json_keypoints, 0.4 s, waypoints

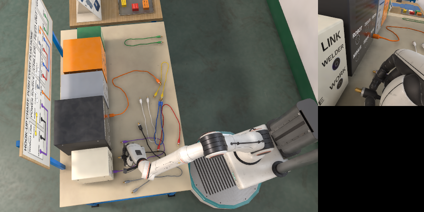R 742 -224 38, 46 -10 -88, -21 -98 1, 4, tips 24 48 154, 26 83 156, 9 64 89, -15 61 79, -31 59 72. Base. Camera 693 146 1683, -15 -35 -93, -94 33 3
{"arm": {"points": [686.8, -211.1, 143.5, 744.5, -211.8, 37.7, 739.5, -235.3, 37.8], "thumb": [23.7, 48.1, 154.5], "index": [25.6, 82.6, 155.9], "middle": [9.2, 64.3, 88.8], "ring": [-14.7, 61.1, 79.4], "little": [-31.2, 59.4, 72.3]}, "base": [0.0, 0.0, 0.000]}

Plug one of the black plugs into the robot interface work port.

{"arm": {"points": [723.3, -217.5, 149.0, 774.2, -220.5, 39.9, 769.6, -240.0, 40.2], "thumb": [26.2, 64.0, 147.5], "index": [28.4, 67.9, 148.4], "middle": [9.3, 63.6, 89.4], "ring": [-15.0, 61.6, 79.0], "little": [-30.2, 58.6, 73.2]}, "base": [0.1, 0.0, 0.000]}
